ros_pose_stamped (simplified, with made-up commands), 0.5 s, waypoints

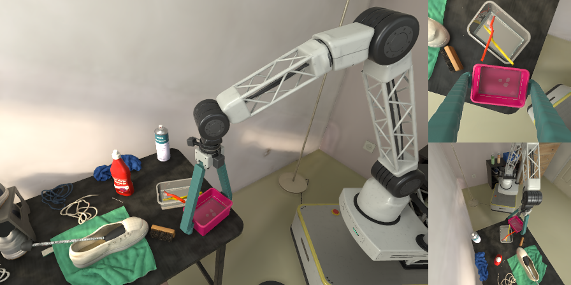R 892 176 37, 0 0 -100, -73 -69 0, 182. Camera 917 806 838, -5 -80 -60, -100 3 3
pose: {position: {x: 0.8922, y: 0.1756, z: 0.0373}, orientation: {x: 0.919, y: -0.395, z: 0.001, w: 0.001}}
gripper: {position: 0.1815}

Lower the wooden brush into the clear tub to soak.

pose: {position: {x: 0.8922, y: 0.1756, z: 0.0393}, orientation: {x: 0.919, y: -0.395, z: 0.001, w: 0.001}}
gripper: {position: 0.1856}
